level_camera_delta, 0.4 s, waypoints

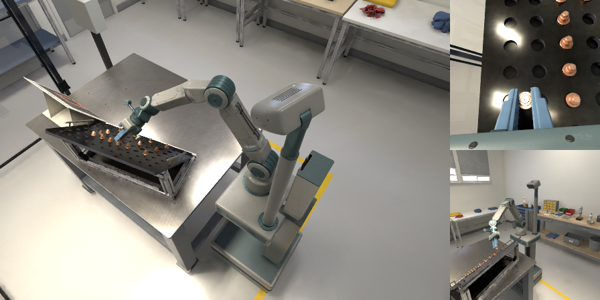R -488 976 777, -73 61 -31, 25 66 71, 15. Base. Camera 1284, -1 81 59, 100 1 0

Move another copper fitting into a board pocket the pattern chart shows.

R522552558493503487485 B500500500
